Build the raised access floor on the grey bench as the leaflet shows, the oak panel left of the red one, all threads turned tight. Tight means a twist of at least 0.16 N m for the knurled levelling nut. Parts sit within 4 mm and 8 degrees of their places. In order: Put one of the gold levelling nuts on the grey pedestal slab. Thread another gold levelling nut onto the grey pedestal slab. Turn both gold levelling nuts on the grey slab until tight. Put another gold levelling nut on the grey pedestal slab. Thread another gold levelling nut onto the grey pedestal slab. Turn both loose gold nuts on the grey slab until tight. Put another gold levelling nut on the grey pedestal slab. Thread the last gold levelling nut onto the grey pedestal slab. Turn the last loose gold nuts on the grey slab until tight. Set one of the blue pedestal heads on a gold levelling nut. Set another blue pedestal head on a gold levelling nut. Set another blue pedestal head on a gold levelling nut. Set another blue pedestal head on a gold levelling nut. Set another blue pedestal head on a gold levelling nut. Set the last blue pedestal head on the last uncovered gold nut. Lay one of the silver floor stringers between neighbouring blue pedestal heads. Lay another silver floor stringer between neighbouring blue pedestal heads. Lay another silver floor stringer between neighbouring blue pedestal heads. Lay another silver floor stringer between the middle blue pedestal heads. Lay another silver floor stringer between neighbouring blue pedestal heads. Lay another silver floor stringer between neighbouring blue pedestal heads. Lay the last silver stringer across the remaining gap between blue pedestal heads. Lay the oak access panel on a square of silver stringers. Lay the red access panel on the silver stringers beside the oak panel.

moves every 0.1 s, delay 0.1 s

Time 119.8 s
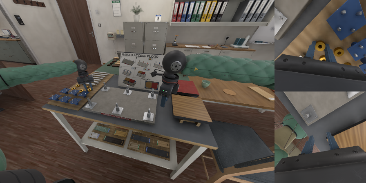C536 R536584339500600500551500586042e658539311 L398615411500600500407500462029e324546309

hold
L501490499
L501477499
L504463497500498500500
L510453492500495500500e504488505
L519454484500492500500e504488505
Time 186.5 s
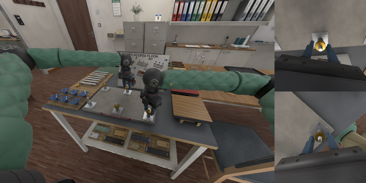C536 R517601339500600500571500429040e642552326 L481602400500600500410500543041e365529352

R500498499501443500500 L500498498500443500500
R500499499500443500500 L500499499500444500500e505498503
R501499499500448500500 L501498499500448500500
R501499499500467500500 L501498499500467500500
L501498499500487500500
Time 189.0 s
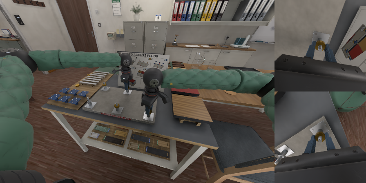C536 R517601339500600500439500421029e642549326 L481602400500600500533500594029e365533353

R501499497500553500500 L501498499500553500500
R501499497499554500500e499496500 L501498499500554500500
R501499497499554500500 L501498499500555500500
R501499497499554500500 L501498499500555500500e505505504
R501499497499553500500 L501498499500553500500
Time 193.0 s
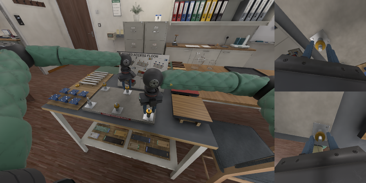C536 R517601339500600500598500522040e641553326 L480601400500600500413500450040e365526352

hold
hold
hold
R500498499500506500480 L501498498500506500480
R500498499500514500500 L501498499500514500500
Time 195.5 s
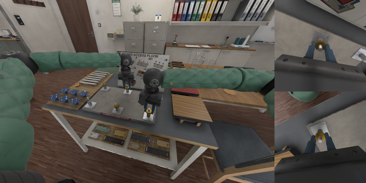C536 R517601339500600500413500548030e642546326 L481602400500600500598500480030e364535353

R501499498500557500500 L501499499500557500500
R501499498500554500500e500497500 L501499499500554500500e503505503
R501499498500534500500 L501499499500534500500
R501499498500513500500 L501498499500513500500
hold
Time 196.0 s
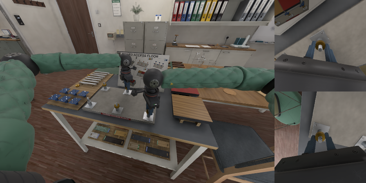C536 R518602339500600500476500597030e642544325 L481602400500600500552500415030e364538353

hold
R501499499500500500500
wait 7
R501499499500499500510 L501498499500499500510
R501499498500493500500 L501498499500494500500
R501499498500485500500 L501499499500486500500
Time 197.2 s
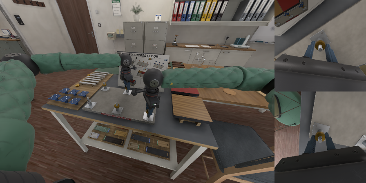C536 R518602339500600500474500596040e642544325 L481602400500600500554500416040e364538353

R500499498500468500500 L501499499500469500500
R500499499500453500500 L500498499500453500500e503498502
R500499499500446500500 L500498498500445500500
R500498498500444500500e500506501 L501498498500444500500e505499503
R501499498500442500500 L501499499500443500500
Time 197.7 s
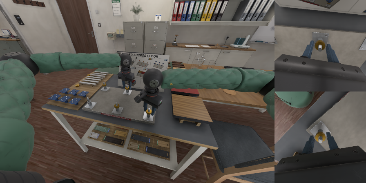C536 R517602339500600499417500556040e642546326 L481602400500600500596500472040e364537353

R501499499500442500500 L500498499500442501500e505497503
R501499499500444500500 L500499499500444501500
R500498499500443500500 L501498499500443500500e505497503
R500499499500444500500 L501498499500444500500
R500499499500444501500e501505500 L501498499500443500500e506496503
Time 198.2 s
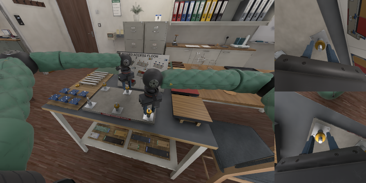C536 R517602339501600499410500455040e642548326 L481602400500600500572500569040e364535353

R501499499500443501500 L501499499500443500500
R501498499501443500500 L501498499500444501500
R501499498500444500500 L500498498500444501500e505498503
R500499499500444500500 L500498499500443500500
R500499499500443500500e501505500 L501498499501443500500e503497502
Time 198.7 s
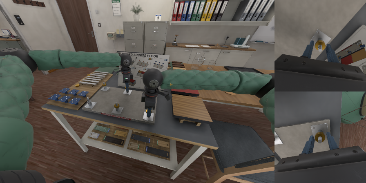C536 R518602339501600500494500400040e642550326 L481602400500600500476500597040e364532353

R500498499500443500500 L501499499500444500500
R501498499500442500500 L501498498500442500500e505496503
R501499499500443500500 L501498499500442500500
R501499499500443500500 L501498499500443500500e506496503
R501499499500444500500 L500499499500444500500
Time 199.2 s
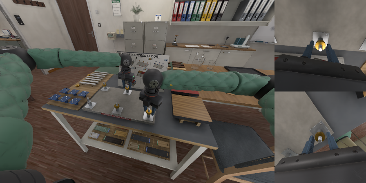C536 R517602339500600500584500445040e642552326 L481602400500600500404500527040e365530352

R500499499500444500500e501505499 L500498499500444500500e506497503
R500499499500447500500 L500498499500447500500
R500498499500466500500 L501498499500466500500
R501499499500487500500 L501499498500487500500
R501499499
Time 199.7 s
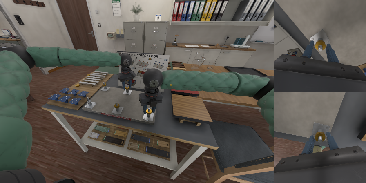C536 R517602339500600500597500523040e642553326 L481602400500600500414500449040e365528352

L500498499
R500498498500501500480 L500498499500501500480
R500498498500506500500 L501498499500506500500
R501499499500513500500 L501499499501513500500
R501499499500529500500 L501499499501529500500e505503504
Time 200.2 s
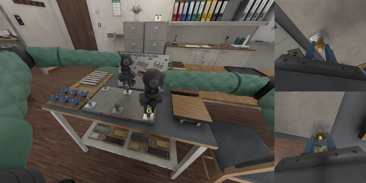C536 R517602339500600500598500518030e642553326 L481602400500600500412500453031e365528352

R501499499500544500500 L501499499500543500500
R501499499500552500500e501498499 L501499499500551500500e504506504
R501499499500553500500 L501499499500553500500
R501499499501552500500 L501499499500552500500e504506504
R501499499500553500500 L501499499500552500500
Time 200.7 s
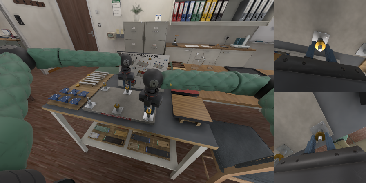C536 R517602339500600500580500440030e642552326 L481602400500600500406500533030e365530352

R502499499500552500500 L501499499500551500500
R502499499500552500500e501499499 L501499499500552500500e504507504
R502499499500553500500 L501499499500553500500
R502499498500553500500 L501499499500553500500e502507503
R502499498500553499500 L501499499500553500500
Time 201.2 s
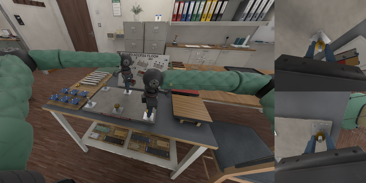C536 R517602339500600500496500400030e642551326 L481602400500600500473500596030e365532353

R502499498500553499500 L501499499500552500500e502506503
R502499498500553500500 L501499499500552500500
R502499497500552500500e500498500 L501499499500551500500e503505503
R502499497500553499500 L501499499500552500500
R502499497499552499500 L501499499500552500500e503505503
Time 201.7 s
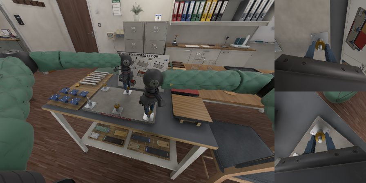C536 R517602339500600500415500447030e642549326 L481602400500600500563500578030e364534353

R501499497499553500500 L501499499500553500500
R501499497500551500500e500499500 L501499499500551500500
R501499497499546500500 L501499499500546500500
R501499497499538500500 L501499499500538500500
R501499497499530500500 L501499499500529500500e504503503
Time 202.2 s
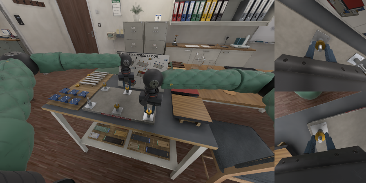C536 R517602339500600500408500539030e642547326 L481602400500600500600500493030e364537353

R501499497500524500500e499499500 L501499499500524500500
R501499497500519500500 L501499499500519500500
R500499497499514500500 L501498499500515500500
R500499497499508500500 L501498499500509500500
hold
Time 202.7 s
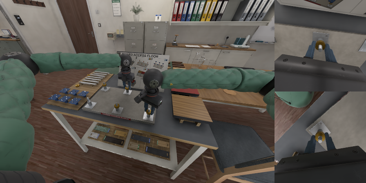C536 R517602339500600500424500565030e642546326 L481602400500600500593500464030e364537353

hold
R501499499500500500500
hold
hold
hold
R501499499500500500512 L501498498500501500512
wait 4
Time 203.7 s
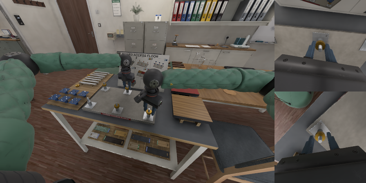C536 R518602339500600500424500565042e642546326 L481602400500600500593500463030e364537353

R500498498
hold
hold
hold
R500494499 L500488499
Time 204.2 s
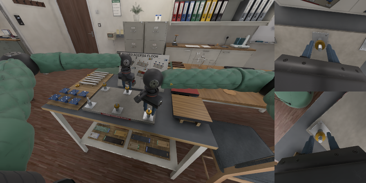C536 R517602339500600500424500565042e642546326 L481602400500600500593500463042e364537353

R500487498 L499475500500499500500
R501478497500494500500 L489468507500495500500
R502474497500486500500 L476471516500490500500e491493492
R507474498500482500500 L464481524500486500500e486498489
R514477497500480500500 L459488529501485500500e486501489
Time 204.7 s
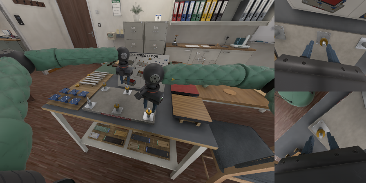C536 R518594339500600500419500558042e642542325 L476592403500600499595500469042e361533350

R521482496500480500500 L457494529500485500500e487504490
R525487495500480500500 L458496528500486501500e488506491
R527490494500480500500 L457497530500485501500e491505493
R527492494500481500500 L458498529501486500500e492506494
R527494494500481500500 L457498529501486500500e493506495
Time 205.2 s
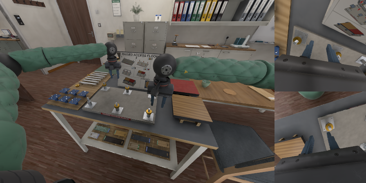C536 R528586337500600500403500524042e652540317 L453589419500600499600500497042e352534343

R527495494500480500500 L456498529501486501500e496504497
R528496494500480500500 L456498529500485501500e498502498
R528497494500481500500 L458498528500486500500e500504501
R528498495500481500500 L458498529501486500500e501504502
R528499495500480500500 L456498530501485501500e504503505
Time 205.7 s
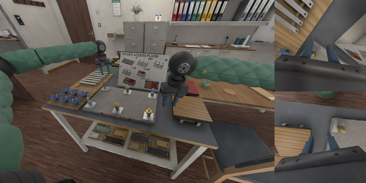C536 R543584334500600500401500488042e664543305 L430588435500600499597500523042e347536339

R528499494500480499500 L456499529501485501500e506503507
R528498494500481499500 L458498529501486500500e507503508
R528499494500480500500 L457498529501486500500e509502510
R528499494500480500500 L457498529500485501500e512502512
R528499494500480500500 L457498529500485501500e514503514
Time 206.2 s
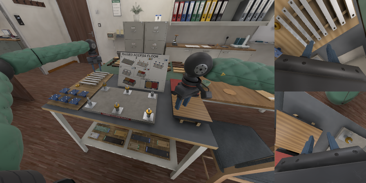C536 R557584332500600500411500453042e675546291 L406589452501600500588500548042e347537339

R528499494500480500500 L458499530501486501500e516502515
R528499494500481500500 L459500529501486501500e518502516
R529499494500481500500 L457502530501485500500e521504519
R528499494500481500500 L459507528501486500500e524507523
R527499494500480499500 L460513527501486501500e527510525
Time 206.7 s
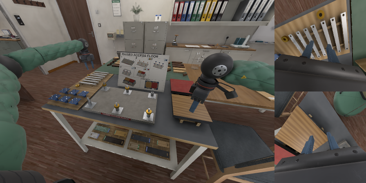C536 R572584330500600500434500425042e683549275 L382590468501600499572500570042e352537344

R524499495500480499500 L469519522501486501500e526513523
R520499496500481500500 L479523515501486501500e522514519
R515499496500481500500 L489520507500485501500
R508498497500481500500 L497510502500486501500
R504499498500486500500 L500504499501490501500
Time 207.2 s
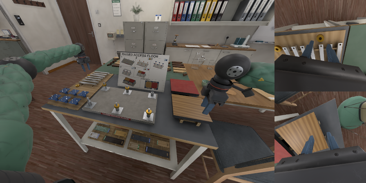C536 R583584327500600500465500406042e688551262 L367600478500600499551500586042e360542351

hold
hold
hold
L501507499
L501516499500500499500
